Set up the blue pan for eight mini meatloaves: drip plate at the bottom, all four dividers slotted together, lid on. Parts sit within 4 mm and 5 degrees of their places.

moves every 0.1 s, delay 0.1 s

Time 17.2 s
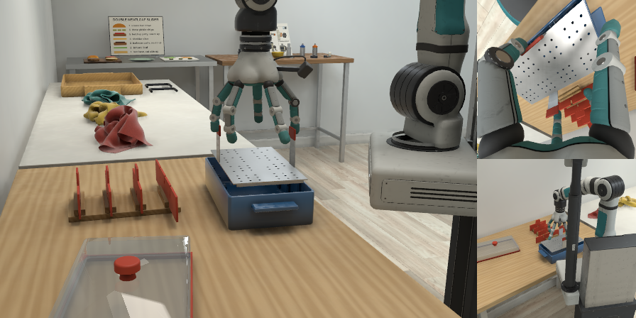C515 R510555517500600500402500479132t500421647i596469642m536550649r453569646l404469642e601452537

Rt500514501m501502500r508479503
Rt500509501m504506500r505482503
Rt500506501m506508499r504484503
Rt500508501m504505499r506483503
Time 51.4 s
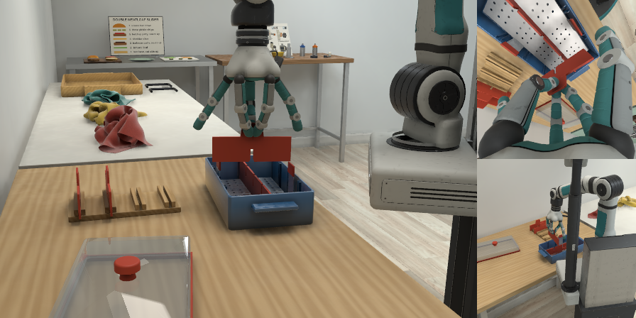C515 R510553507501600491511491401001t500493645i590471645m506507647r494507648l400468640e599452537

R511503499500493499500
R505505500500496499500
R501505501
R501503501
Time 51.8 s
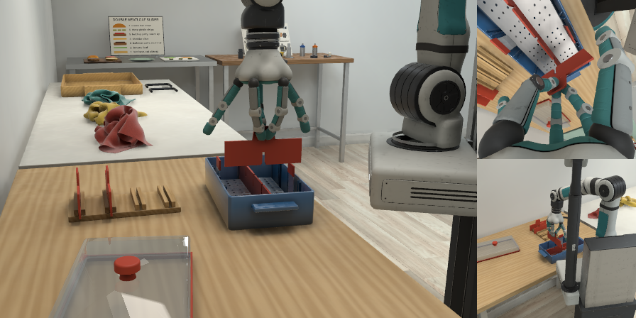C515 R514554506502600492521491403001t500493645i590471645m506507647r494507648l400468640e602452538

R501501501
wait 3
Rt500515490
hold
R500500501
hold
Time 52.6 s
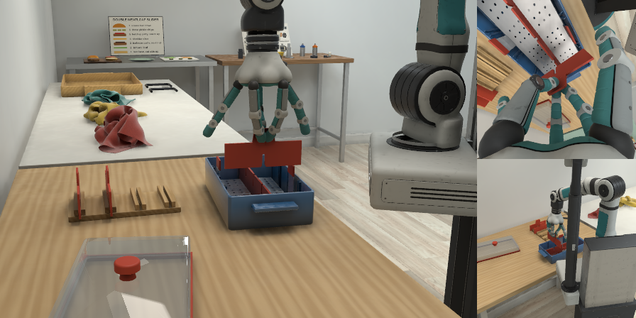C515 R514555506503600492521491403001t500493645i590471645m506507647r494507648l400468640e602452538

hold
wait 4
R502504502499500502500
R503509503498500504500
R502510502
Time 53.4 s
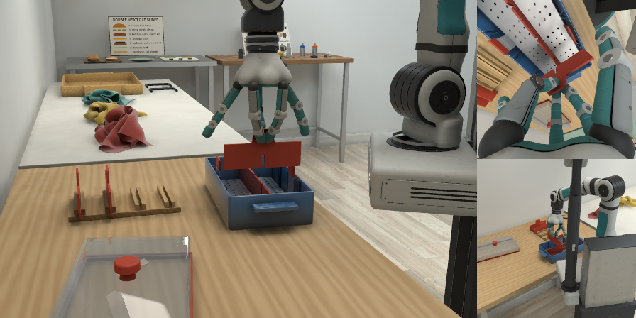C515 R514556506502600491521491403001t500493645i590471645m506507647r494508648l400468640e602452538

R501508501500500502500
R500507501
R500506501
R501505501
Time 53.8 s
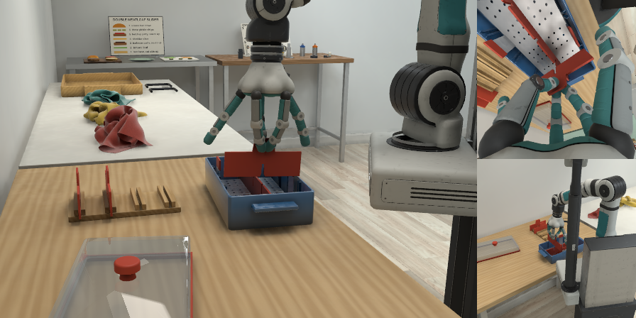C515 R514560506498600490521491403001t500493645i590471645m506507647r494508648l400468640e603452538

R501504501
R502504501
R503503502
R502503502
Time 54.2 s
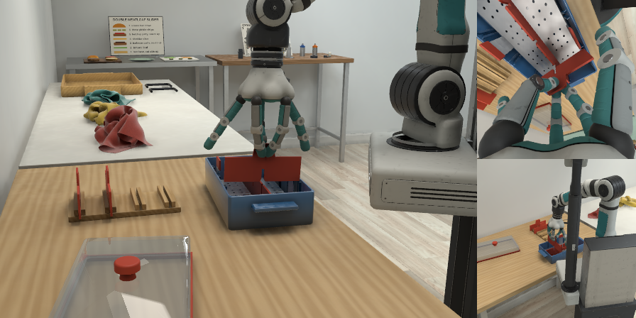C515 R514563506498600490521491403001t500493645i590471645m506507647r494508648l400468640e602452538

R501503501
R500505500
R500506501500500499500
R500504501
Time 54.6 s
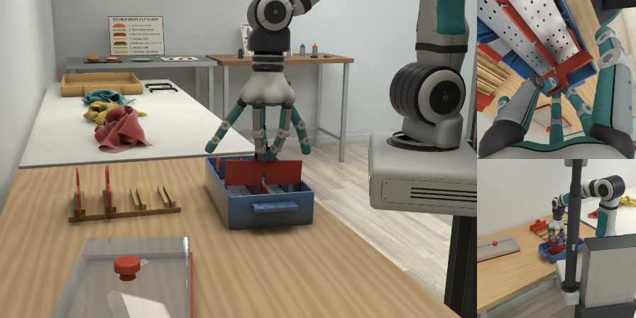C515 R515565506498600490521491403001t500493645i590471645m506507647r494508648l400468640e600452537

hold
Rm488487489r512487489
hold
R501500501
R500504501500500499500
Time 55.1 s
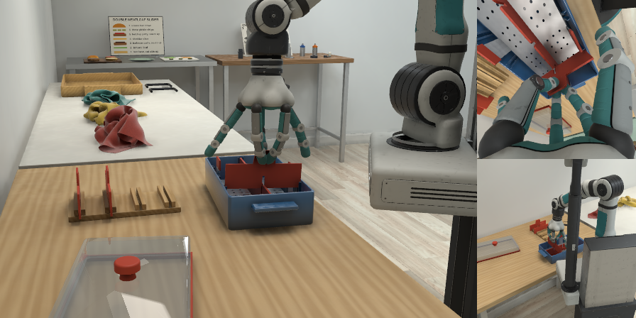C515 R515566506499600490521491403001t500493645i590471645m506508647r494508648l400468640e600452537

R499510501500500498500
R498514500500501497500
R498516500
R499515501500500499500
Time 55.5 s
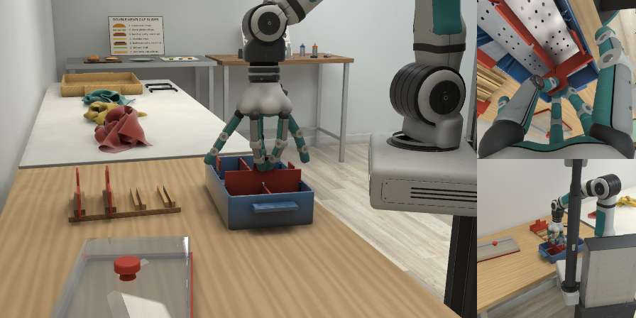C515 R514570506502600491521490403001t500493645i590471645m506508647r494508648l400468640e595452536

R501512501
R501507501
R501504501
hold
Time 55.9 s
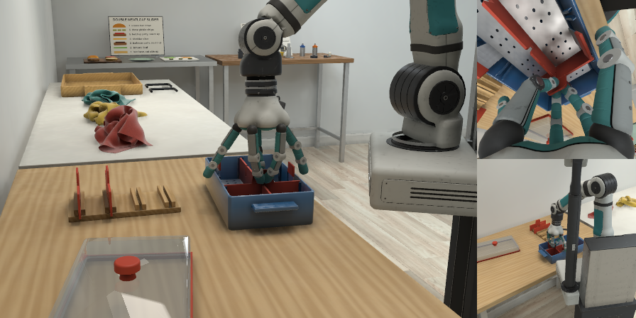C515 R514575506503600491521490403001t500493645i590471645m506508647r494508648l400468640e591452535

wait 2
Rt500508495m494493495r507493495
Rt500501500m500499500r500499500
Rt500499500m500501500r500501500
Rm500500499r500500499
Rt500499499m500500499r500500499
Rm500500499r500500499
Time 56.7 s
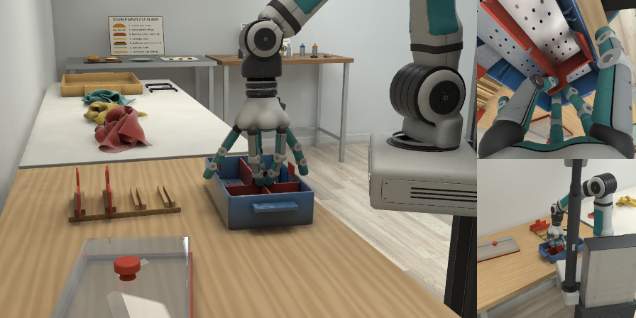C515 R514576506503600491521490403005t500492646i590471645m507510648r493509648l400468640e590452535

Rt500495500i502500499m502503500r498503500l499500499
Rt500489500i512496493m504506499r496506499l493498495
Rt500487501i516495491m506508499r494508499l492497494
Rt500492501i515495490l492497494
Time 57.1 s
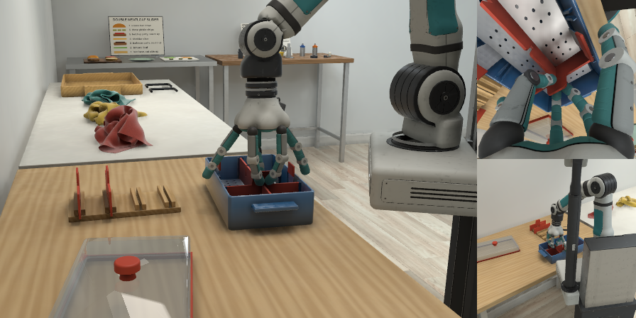C515 R514576506503600491521490403016t500484645i596469641m509513647r491513647l397466638e590452535

Ri511496491m503504500r497504500l495498496
Ri504498496l496499496
Ri508497493l496499496
Rt500499501l496499496
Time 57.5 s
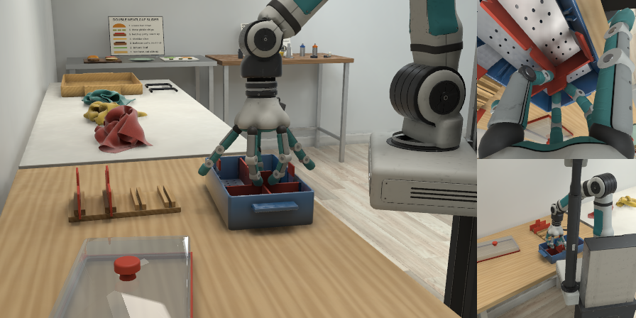C515 R514576506503600491521490403028t500478646i607465634m513518646r487518647l390464632e590452535

hold
Ri503499497
hold
hold
R500492501
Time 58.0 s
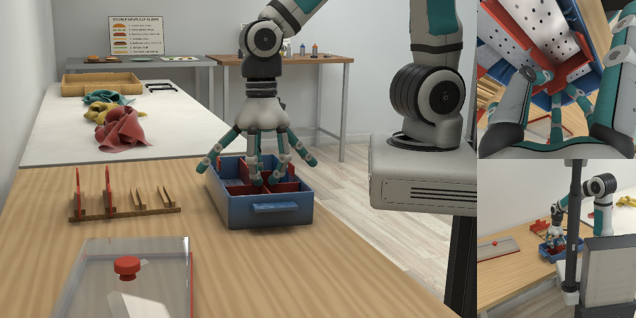C515 R514576506503600491521490403028t500478647i612464630m513518646r487518647l388463629e590452535

R498484501500501500500
R492479502500506500500
R483478502500511500500
R475482503500514500500
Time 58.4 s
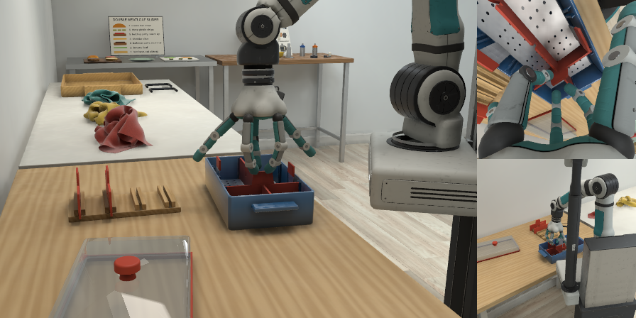C515 R511569507502600491515490402028t500478647i611464631m513518646r487518647l388463629e593452535

R470488503500517500500
R469493503500518500500
R469496504500519500500
R469498504500519501500
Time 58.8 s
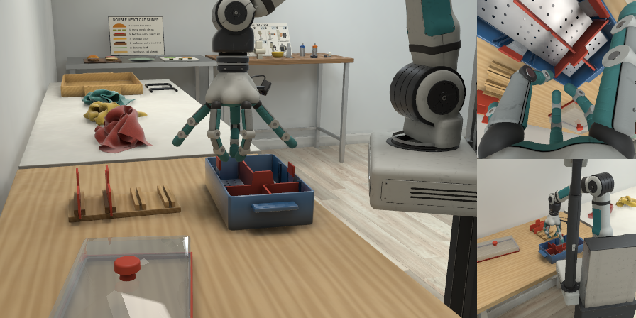C515 R498564507500600490489491401028t500478647i611464631m513518646r487518647l388463629e586453534

R469499503500518501500
R469500503500518501500
R469500504501519501500
R470499504500519500500
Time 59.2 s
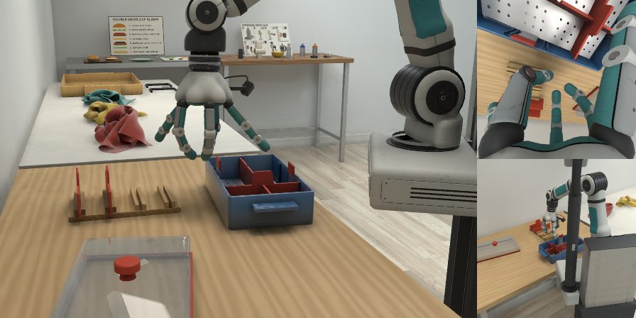C515 R484564509497600491462491408028t500478647i611464631m513518646r487518647l388463629e576455532

R470499503500518500500
R470499503500518501500
R470499503500518501500
R469499504500518501500
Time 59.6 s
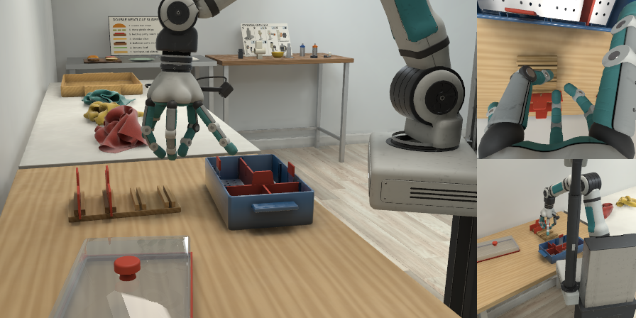C515 R470564510495600493438491422028t500478647i611464631m513518646r487518647l388463629e565458531

R469499504500519501500
R470499503500519500500
R470499503500518500500
R469500503500518501500
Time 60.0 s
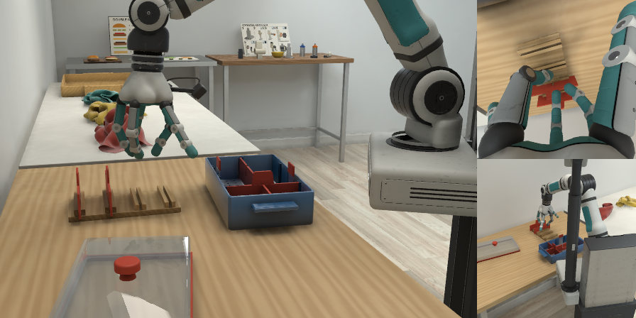C515 R456564511494600494418492443028t500478647i611464631m513518646r487518647l388463629e555463530

R470500503500518501500
R473501503501517501500
R477503503500514501500
R485506502500509501500
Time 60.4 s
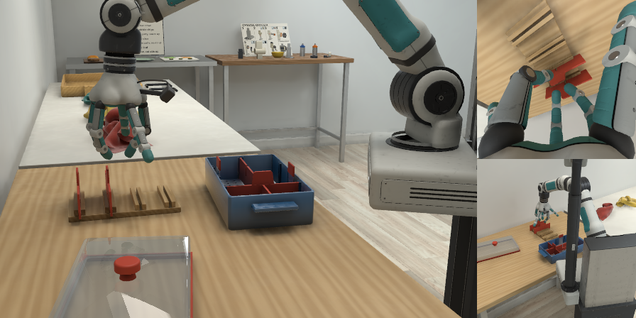C515 R443565512492600497406492466028t500478647i611464631m513518646r487518647l388463629e545470529

R493507502500505500500
R499506501
R501504501
R501502501500500501500
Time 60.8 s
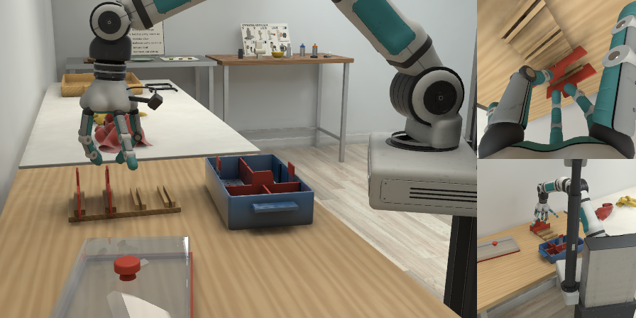C515 R439569512492600497404492473028t500478647i611464631m513518646r487518647l388463629e540474528

hold
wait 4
R502498500
hold
R502499501
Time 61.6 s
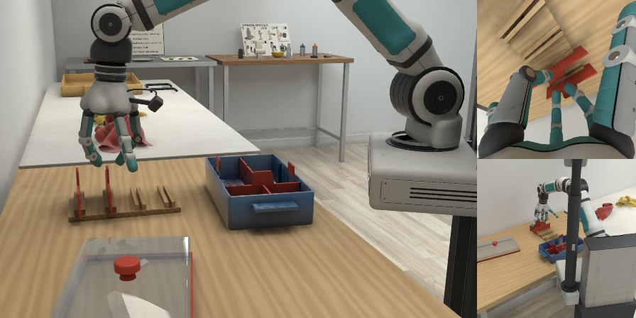C515 R439569512492600498404491473028t500478647i611464631m513518646r487518647l388463629e541473528

hold
hold
R501504500t500504500m498497500r503497500
R501510500t500506500m497496500r504496500
R500513500t500506499m497496500r504495499
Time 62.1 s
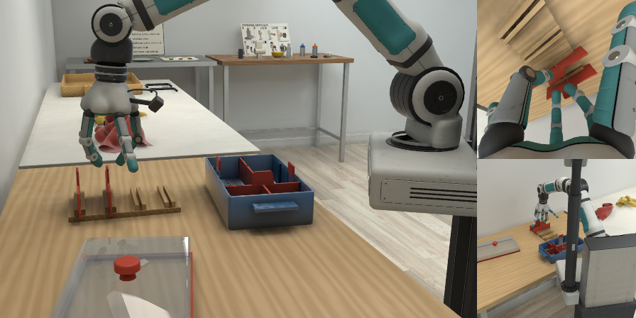C515 R440569512492600498404491473027t500478647i611464631m513518647r487518647l388463629e540474528

R500511501t500506500m497496500r504495500
R500507501t500505500m497496500r503495500
R501503501t500505500m497496500r503495500
Rt500506500m497496500r503495500
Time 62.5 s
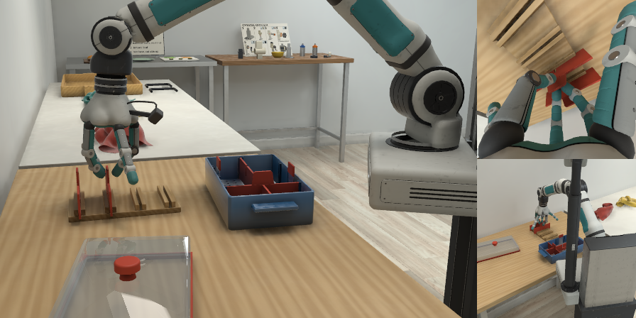C515 R439575512492600498404492473013t500486647i611464631m509513647r492512647l388463629e539475528

Rt500506500m497495500r504495500
R501499500t500506500m496495500r505494502
Rt500501499m495494500r502498499
Rt500505497m496495498r505493495
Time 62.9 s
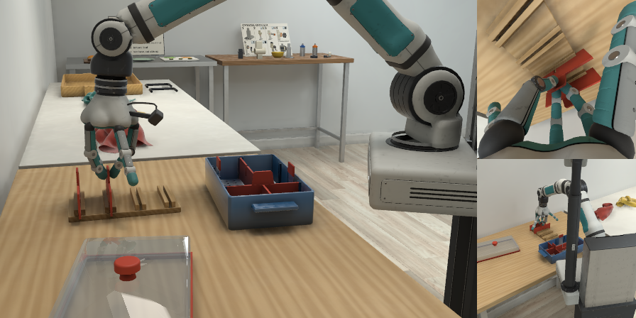C515 R439575512492600498404491473004t500492648i611464631m507509648r494509650l388463629e539475528

R501500501t500512493i499501501m493492493r508489490l503501503
Rt500518489i496502503m490488489r512485488l506502505
Rt500519488i494502505m489487488r512484487l506502505
R501494501i494502505l506502505
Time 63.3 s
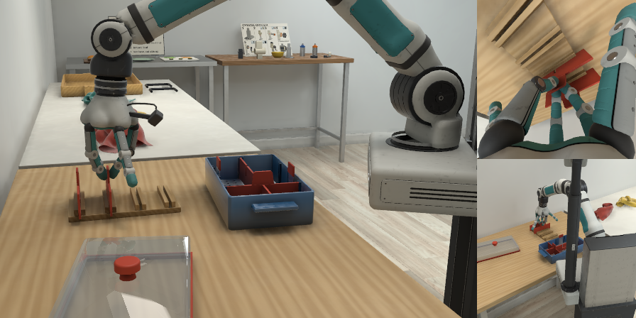C515 R439575512492600498404491473001t500493647i608465633m506508648r494507649l390464632e538475528

R501487501i496501503l506502505
R505478502500498500500l506502504
R512470505500493500500i498500501l506502504
R519469508500488500500l506502504
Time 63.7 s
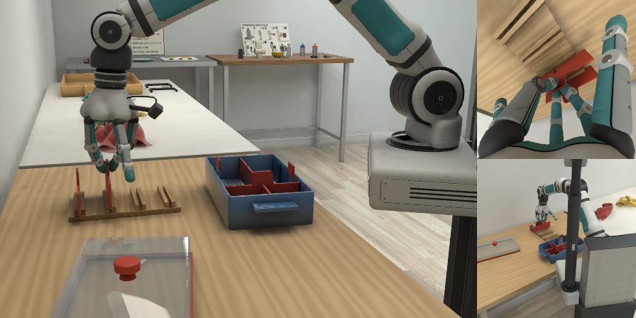C515 R440571512492600498405491471001t500493647i601467639m506508647r495507649l398467638e540474528

R526475511500484500500i498501501m490487489l507502504
R530482512500482500500i497501502l507502504
R530487512500482500500i496502502l507502504
R530490512500481499500
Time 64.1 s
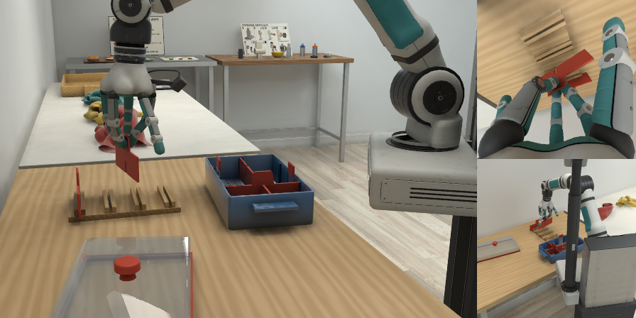C515 R451559517492600495415491448001t500493647i598468641m506508647r495507648l406469643e554464532

R531491513500481499500i497501502m490487490r512483487l504501502
R531492513500481499500i495501502
R531492513500481500500
R530492513500482500500
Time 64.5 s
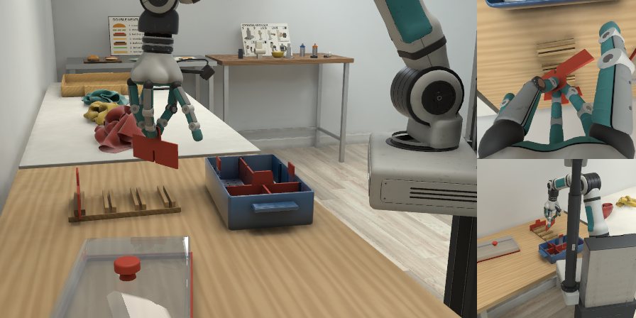C515 R464556522494600493434491426001t500493647i592470644m506508647r495507648l411471645e565458534

R530492512500482499500i498501501
R530493512500481499500
R531493513500481500500
R531492513500481500500
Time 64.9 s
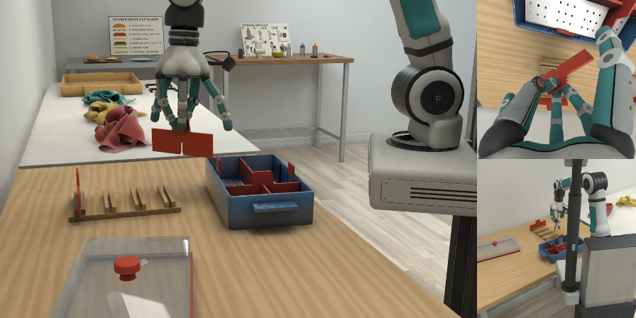C515 R475554527496600492454491412001t500493647i590471645m506508647r495507648l411471645e573455536

R530492512500481499500
R530493512500481499500
R531493513500481500500
R531494513500482500500
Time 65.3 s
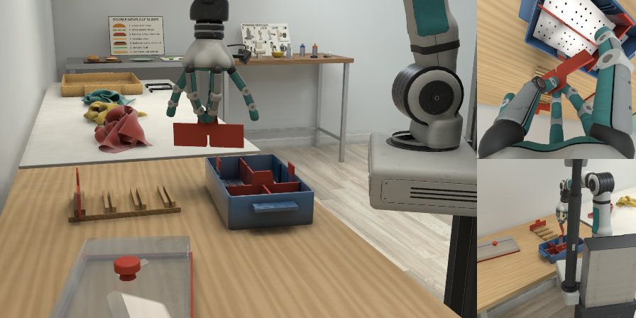C515 R490550532499600491485491402001t500493647i589471645m506508647r495507648l411471645e588452537

R530495513500482499500
R528499512501482499500m490488491r512483486
R526504511501483500500
R520508508500488500500
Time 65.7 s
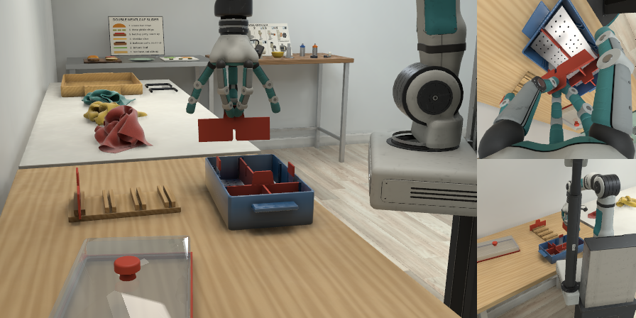C515 R501549537501600491509491401001t500493647i589471645m507508647r495507648l411471645e596452537

R512511505500493500500
R505511503
R501508501
R500504501
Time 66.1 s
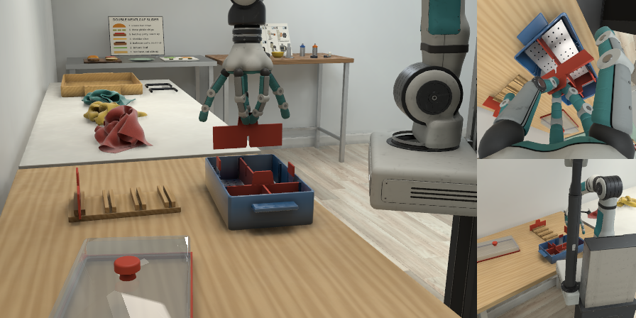C515 R507554539502600492521491403001t500494647i589471645m507508647r495508648l411471645e599452537

hold
hold
hold
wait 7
R499504500501500498500t501518488m490489491
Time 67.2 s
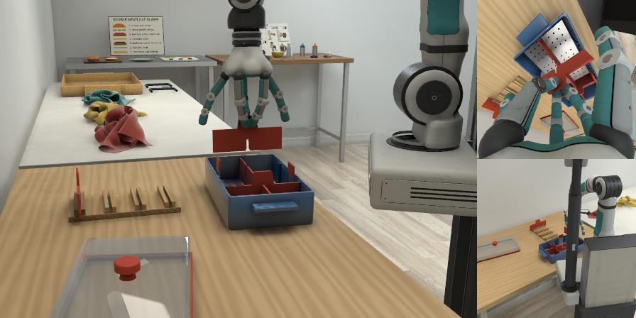C515 R507555539502600492521492403001t500494647i589471645m507508647r495508648l411471645e599452537

R498509500502499497500
R499510501502499498500
R500508501501500499500
R501506501
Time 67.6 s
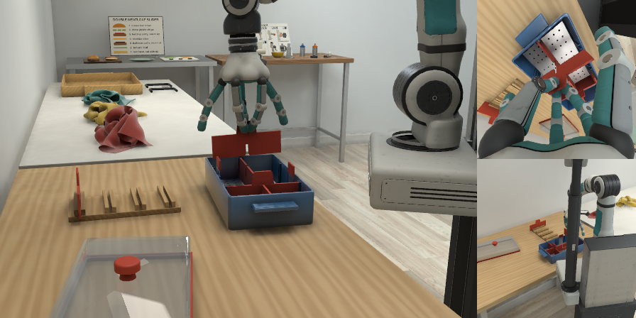C515 R506559539505600494522493403001t500494647i589471645m506508647r495508648l411471645e594452537

R501505501
R501505501
R501505501
R500504500
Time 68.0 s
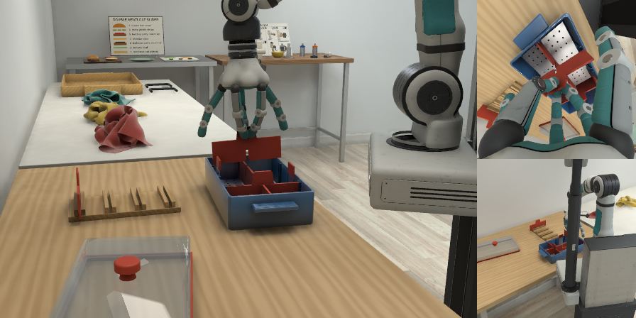C515 R506561539505600494521493403001t500494647i589471645m506508647r495508648l411471645e593452537

R499503500
R499503501
R500504501t501518488m490489492r513482486
R502505501t501518488
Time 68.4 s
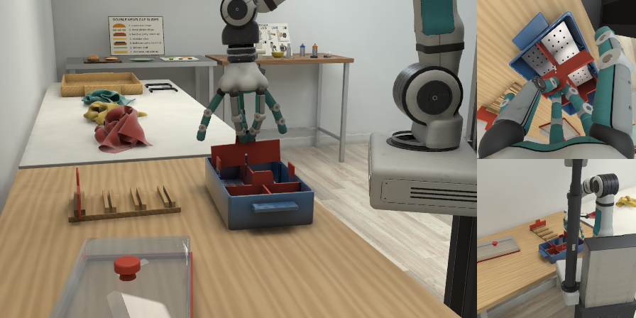C515 R506563539505600494521493403001t500494647i589471645m506508647r495508648l411471645e592452537

R502505501500500501500t501518488
R501503501t501517488r513482485
Rt501517488
Rt501517488
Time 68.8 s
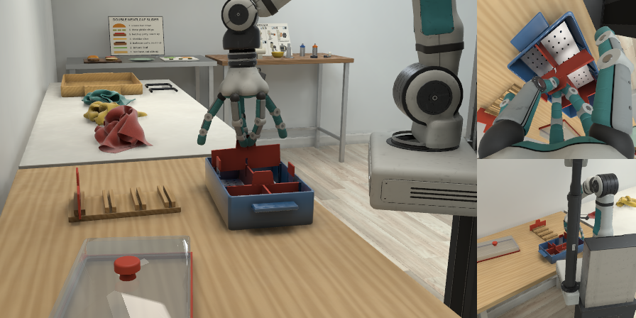C515 R506565539505600494521493403001t500494646i589471645m506508648r495508648l411471645e591452537

Rt501517488
R501500501t501517488
R502504501500500501500t501517488
R503510501499500503500t501517488
R503514501499500503500t501517489
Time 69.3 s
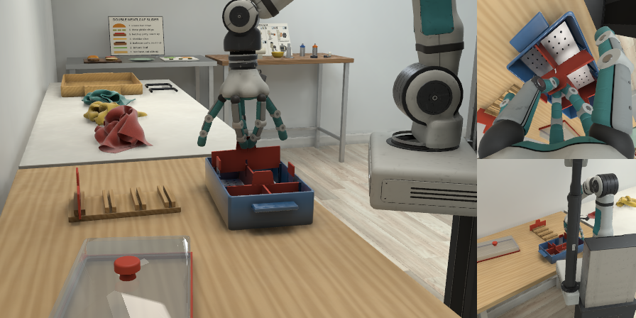C515 R506567539504600494522493403001t500494646i589471645m506508648r495508648l411471645e591452537

R503516502500500502500t502517489
R502515501t502517489
R501512501500500501500t502517488
R501508501t502517488
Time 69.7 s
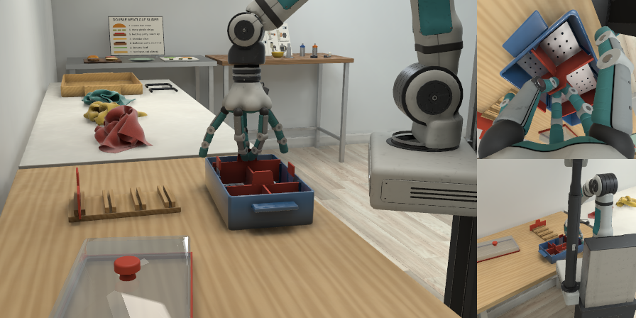C515 R507574539501600494522494403001t500494646i589471645m506508648r495508648l411471645e589452537

R501504501t502517488
R501501501t502517489
Rt502517489
Rt502517489
Rt502517489
